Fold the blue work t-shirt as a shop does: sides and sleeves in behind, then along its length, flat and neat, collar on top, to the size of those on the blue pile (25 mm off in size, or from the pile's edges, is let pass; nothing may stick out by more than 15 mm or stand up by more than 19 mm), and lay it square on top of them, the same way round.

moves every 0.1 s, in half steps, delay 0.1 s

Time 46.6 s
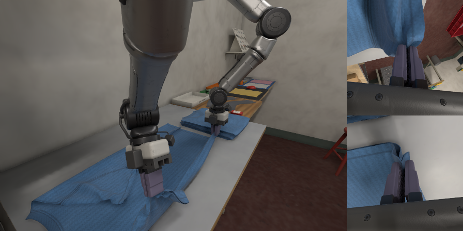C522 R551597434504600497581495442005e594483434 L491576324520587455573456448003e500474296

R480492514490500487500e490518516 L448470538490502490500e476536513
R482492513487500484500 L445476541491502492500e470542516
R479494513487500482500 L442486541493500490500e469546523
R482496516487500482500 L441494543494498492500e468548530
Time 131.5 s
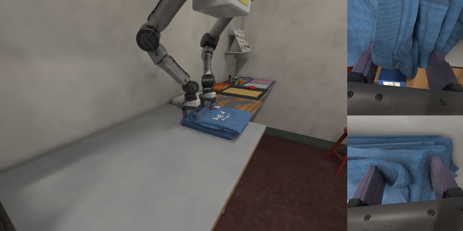C522 R527598482507600496413508548069e474491462 L558598525506600494427508568069e563493584

R500506500500500500500
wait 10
R497504500500500500495 L499506501500500500495
R496504501500500500490 L497506503500500500490
R494504503500500500500 L496506504499500499490
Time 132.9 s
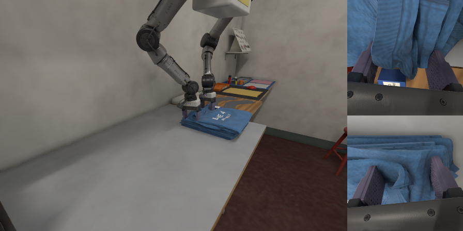C522 R527598482507600496413508548069e474491462 L558598525506600494427508568069e564493584

R492504503499500499490 L494506506499500499490
R490504504 L492506506
R490504504500500500496 L496504504499500499490
R490504504 L496504504
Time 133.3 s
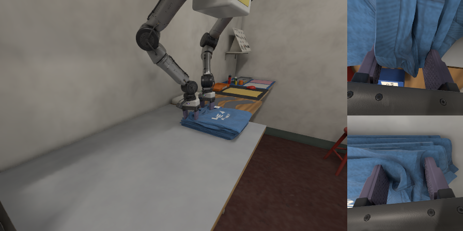C522 R527598482509599495413510548054e473490463 L557598526507600494427509568059e563493584

R487504504500500500494 L494506506500500497497
L494504506
R487504504499498501496 L493504507500500500496
R487504504499498501500 L493506507500500500500
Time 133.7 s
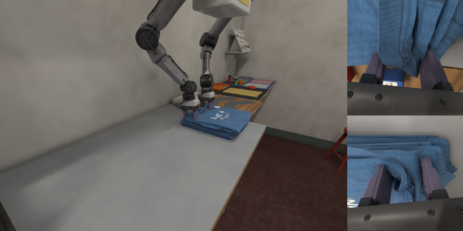C522 R526598482510599495413512548045e473490463 L557598526508599493427511567048e562492584

R487504504500500500494 L493504507499500499495
R489504503499500499500 L493504507
R489504506499500499495 L494506506499500499496
R489504506 L493504507
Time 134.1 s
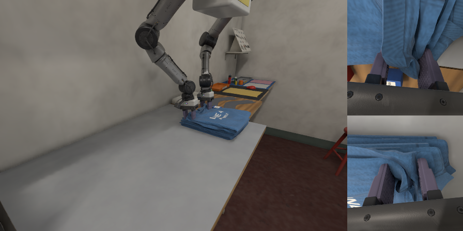C522 R525598483512599494413514548037e472489464 L556598527509599491427512567040e561491585

R487504504500500500500 L493504507
L493506507500500500500
R490504504499498501500
L494504506501500499500
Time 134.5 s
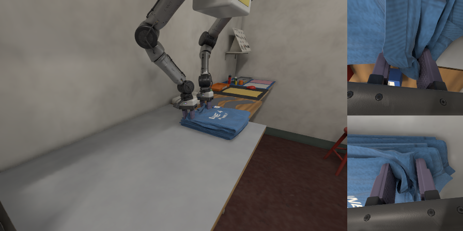C522 R524598483514599493414515548032e472488465 L556598527510599490427514567036e560491585

hold
R493504501
hold
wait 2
R493504501500500500497 L496504504500500500497
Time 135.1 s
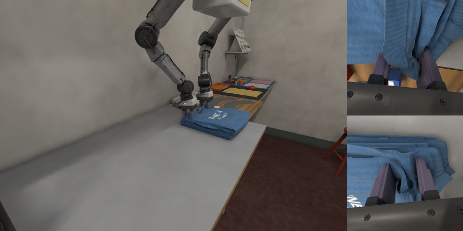C522 R524598484514599493413516547032e472488465 L555598528511599490427514567036e560490585

R493504501500500500492 L496504504500500500492
R492504503 L494504506500500500500
R490504504499500501490 L494504506499500499490
R490504504499500499500 L494504509499500499496
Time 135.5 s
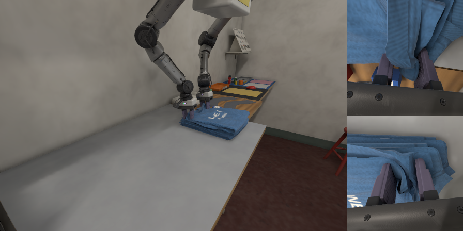C522 R524598484515599492414517547027e472488466 L555598528511599490427515567025e560490585

R489504503499500499500 L494504509499500499500
R489504503499500499500 L493504507499500499500
R490504504499500499500 L493504507500500497500
hold
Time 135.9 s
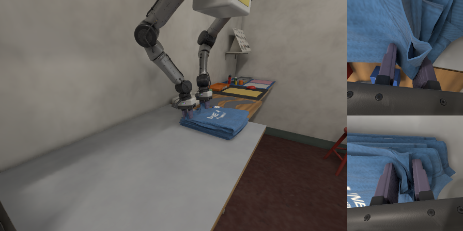C522 R523598484518598491414520547024e471487467 L555598528513598488427518566025e559489585

R493504501499500501504 L497504506500500500506
R493498501 L497498506
R492492503500500503515 L494492506501500501511
R492486503 L493486504e503494511
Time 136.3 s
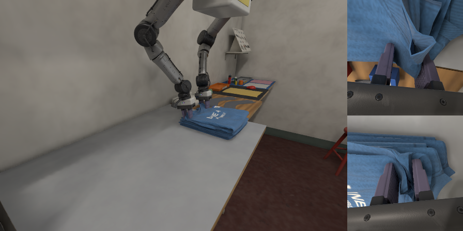C522 R522597485518598490414520547028e471486468 L554598529513598488427518566035e558489585

R493480504500498500514 L493478504500500500510
R492472506 L494472506
R490466507501500501500 L490466507
R494466503503506506497 L493468504504496504500
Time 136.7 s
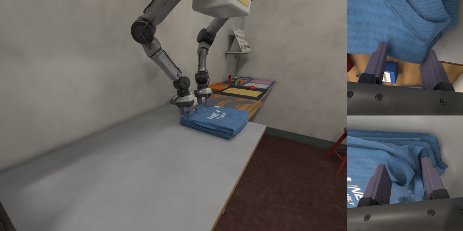C522 R520592486517598491414520547047e468483468 L552592530513598488427518566050e558486588

R501470501506510511495 L499470499509492508492
R510472499509510514500 L506470491509490511500
R517470497509510514489 L508470486510490513484e509500506
R527472496507508513500 L514474477509492511500e508508497
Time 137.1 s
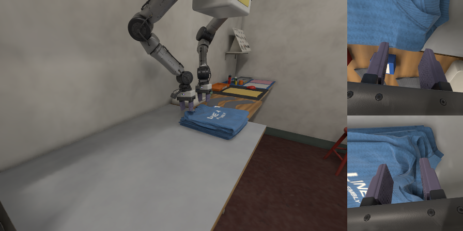C522 R521585486509599495416510553037e465480467 L552585530507600494423509563041e557483591

R537476494507508510491 L518478467507492510489e504514490
R544484490506506508500 L524484465506494506500e504518484
R545492486503504506493 L527490462504496504493e506522480
R544498484 L530496465e507522479
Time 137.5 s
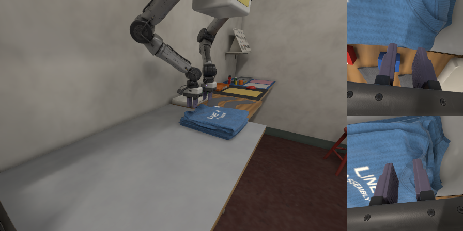C522 R529581484501600499418501558021e467482467 L557581523501600499419501559021e558485589

R538502484501500501496 L528502469501500501495e508522480
R530504487501500501500 L524504476500500500500e508518483
R523506489 L517506483e507514487
R511504494 L508504491
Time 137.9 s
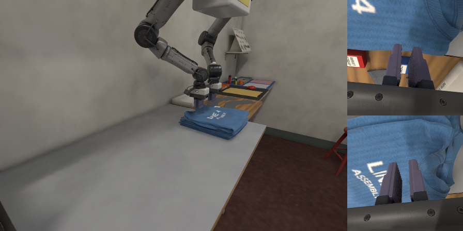C522 R537581481500600500419500558014e471487466 L562581516500600500419500558014e560490585

hold
hold
hold
R500512508501500501500 L501498513
R501524518503500506500 L502494527
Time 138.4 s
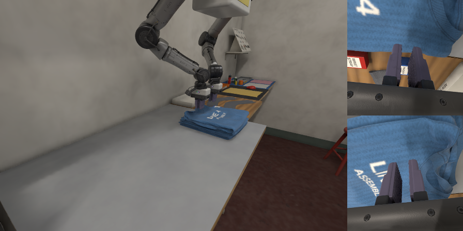C522 R538581480500600500419500558014e472488466 L563581516500600500419500558014e560491584

R504532527506500508500 L502492538
R504534530506500508500 L500492540
R503532525504500507500 L500492534
R501528521506500506500 L499494530
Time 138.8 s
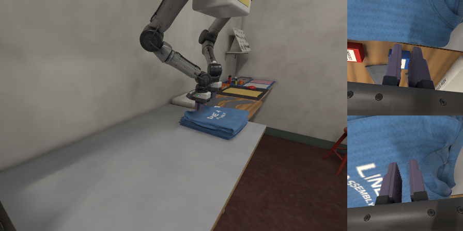C522 R538588486495600503419494558014e478492468 L563580523500600500419500559014e561487590

R501522513 L500498517
R500516503
R497516500 L500500500
R497518500
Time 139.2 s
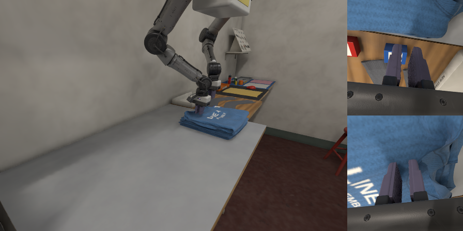C522 R539593489493600506419491558014e481495469 L563579527500600500419500558014e562484593

R499518501
R500516500
hold
R500502500
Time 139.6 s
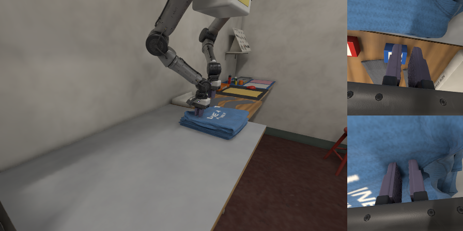C522 R538596489493600506419491558014e483496469 L563579527500600500419500558014e562484593

hold
hold
R496502504499500499515
R492502506496500496525
R490500507496500496500e493490513
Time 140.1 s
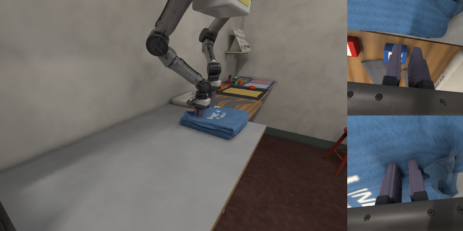C522 R538597489493600505419491558014e483496469 L563579527500600500419500558014e562484593

R489500509497500497535e493490513
R489500509
R490500507500500497536
R492500506499500496500
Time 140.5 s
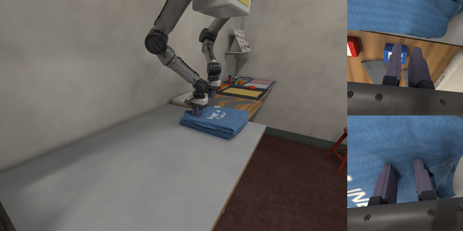C522 R536597491495600503419494558032e482494471 L563579527500600500419500558014e562485593

R492502506499500499528
R490502507
R492500506499500499520
R490500507
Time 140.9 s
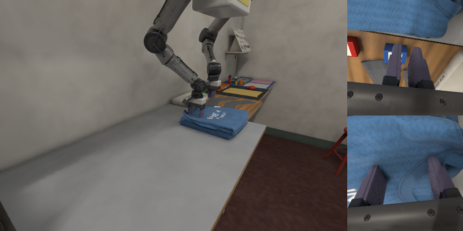C522 R534597492497600502419496558068e481493472 L563579527500600500419500558014e562484593

R490502507499500499512
R492502506
R490500507500500500506
R490500507
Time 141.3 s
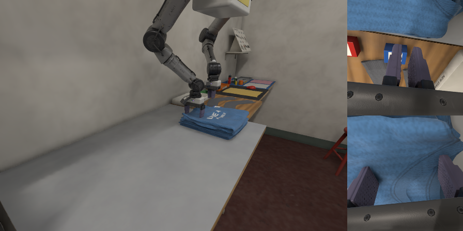C522 R532597493498600501419498558089e480492472 L563579527500600500419500558014e562485593

R490500507
hold
hold
R500496500
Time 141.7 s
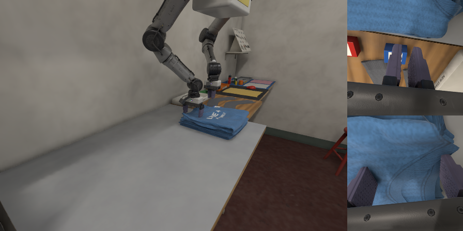C522 R530597495498600501419498558094e479491473 L563579527500600500419500558014e562485593

R499488501
R499478501
R499472499
R499468493499500499500
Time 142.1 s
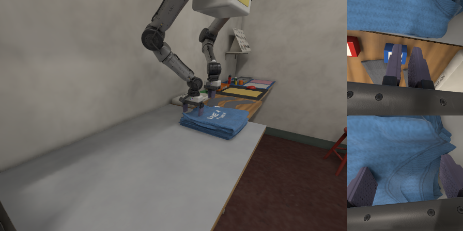C522 R530594495498600501419497558094e478490473 L563579527500600500419500558014e562485593

R497464489
R497460483499500499500
R496456482
R497458483499500499500
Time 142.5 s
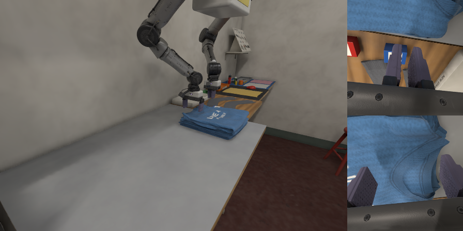C522 R529586492499600501419499558094e472485472 L563579527500600500419500558014e562485593

R497466486
R499482490499500499500
R500494497
R500500500
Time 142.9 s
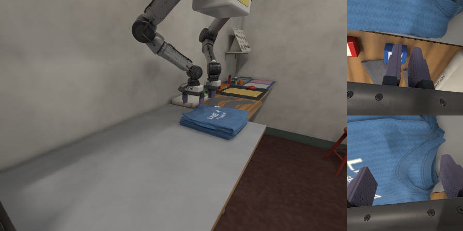C522 R529579489500600500419500558094e468481471 L563579527500600500419500558014e562485593

hold
R499500499500498500490 L499502499
R496500496500486500500 L491510492501502501500e503510492
R490500490500474500480 L482518485503504503500e500520480
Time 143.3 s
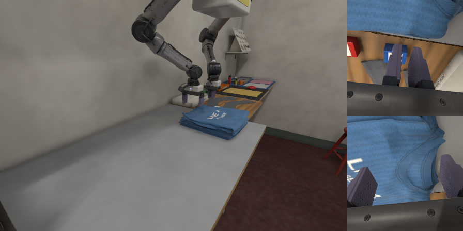C522 R529579489500600500418500557094e468481471 L563579527500600500419500559014e562485593

R483498483500470500500 L474526475504506504500e494524469
R474496480500468500480 L469532472504506507500
R470496476500468500500 L469534472504506507500
R470498473500468500488 L470532473504506507500
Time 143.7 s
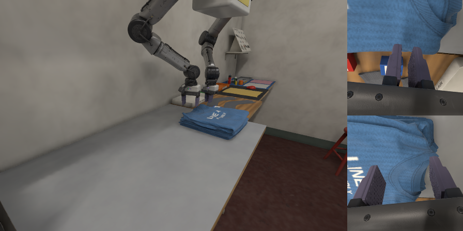C522 R524578486500600500407500536064e465482463 L557586521496600503422495562014e561490586

R470498473500468500500 L473528476504506504500
R473498479501468499489 L480524480504504504500
R479498485500468500500 L487520490
R487498490500468500489 L494516497
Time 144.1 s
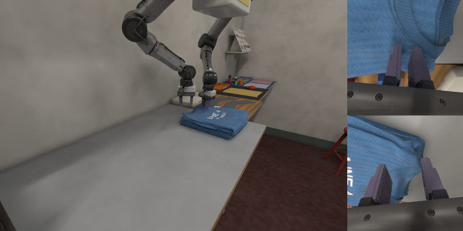C522 R518578480500600500401500512044e462481451 L552592517493600506424490564014e559494578

R494500494500468500500 L499516504500502500500
R497500497500468500489 L500518500
R500500500500468500500 L500518500e510510493
R501500501500470500500 L500516500
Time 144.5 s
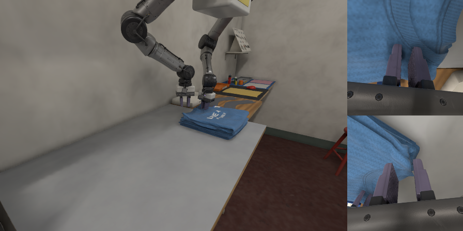C522 R517578479500600500401500488024e462483444 L552595517493600506425490565014e559496576

R501500501500482500500
hold
hold
hold
hold
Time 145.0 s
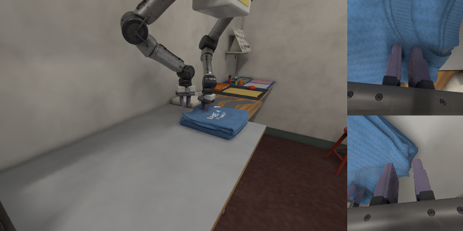C522 R517578479500600500403500477024e462484441 L552597517493600506425490565014e560497575

R500500500500486500490 L496502504497500497515
R500500500500474500500 L492502506496500496525
R499500499500468500500 L489500509497500497500
R499500501501468501500 L489500509497500497535
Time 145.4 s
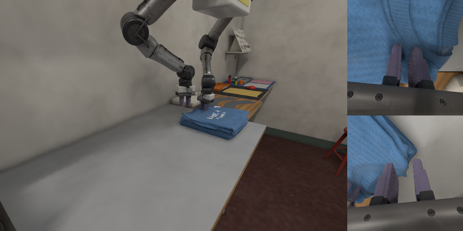C522 R517578479500600500406500465024e463485439 L551597517495600504424493565014e560496576

R500500500500468500500 L490502510
R500500500500470500500 L492502509499500499533
R500500500500482500500 L493502507499500499500
R500500500500494500500 L493502507499500499525
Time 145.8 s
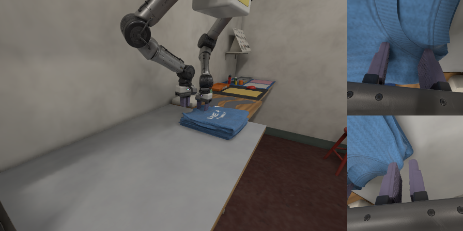C522 R517578479500600500417500444014e465487434 L548597519496600503424495565048e558495577

L493500507499500499500
L492500506499500499517
L494502506
L494502506499500499511
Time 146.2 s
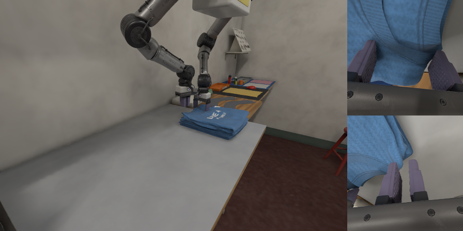C522 R517578479500600500417500444014e465487434 L546597521497600502424497565079e557493578

L492500506
L490500507500500500506
L490502507
L490502507
